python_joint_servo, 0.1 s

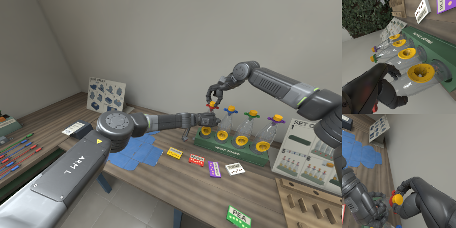R joints 100 38 -91 65 96 -61 -2, 639 -227 309, -1 0 -100, 87 49 -1, 23, tips 15 29 123, 23 67 125, 6 68 125, -10 40 63, -21 39 57. L joints 88 -7 -116 50 45 8 -18, 635 -224 205, 85 -37 -37, 39 92 0, 52, tips 15 -13 125, 23 -81 125, 6 -80 125, -10 -43 56, -22 -41 51. Torso joints 359. Base. Head 0 36. Camera 85 -3 646, 80 0 -59, 0 -100 0
right.servo_j([1.749, 0.663, -1.596, 1.141, 1.680, -1.062, -0.037])
right.gripper.move(0.023)
right.move_thumb(0.015, 0.029, 0.123)
right.move_index(0.023, 0.067, 0.125)
right.move_middle(0.006, 0.068, 0.125)
right.move_ring(-0.010, 0.040, 0.063)
right.move_little(-0.021, 0.039, 0.057)
left.servo_j([1.535, -0.124, -2.027, 0.878, 0.778, 0.139, -0.313])
left.gripper.move(0.052)
left.move_thumb(0.015, -0.013, 0.125)
left.move_index(0.023, -0.081, 0.125)
left.move_middle(0.006, -0.080, 0.125)
left.move_ring(-0.010, -0.043, 0.056)
left.move_little(-0.022, -0.041, 0.051)
torso.move(0.359)
base.move(0.000, 0.000, 0.000)
head.move(0.002, 0.627)

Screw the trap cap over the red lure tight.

right.servo_j([1.831, 0.645, -1.730, 1.270, 1.414, -1.085, 0.615])
right.gripper.move(0.008)
right.move_thumb(0.016, 0.043, 0.119)
right.move_index(0.022, 0.057, 0.122)
right.move_middle(0.006, 0.058, 0.121)
right.move_ring(-0.010, 0.040, 0.061)
right.move_little(-0.020, 0.040, 0.055)
left.servo_j([1.534, -0.123, -2.027, 0.877, 0.778, 0.140, -0.313])
left.gripper.move(0.038)
left.move_thumb(0.019, -0.044, 0.118)
left.move_index(0.023, -0.065, 0.123)
left.move_middle(0.006, -0.064, 0.121)
left.move_little(-0.021, -0.041, 0.052)
head.move(0.004, 0.629)
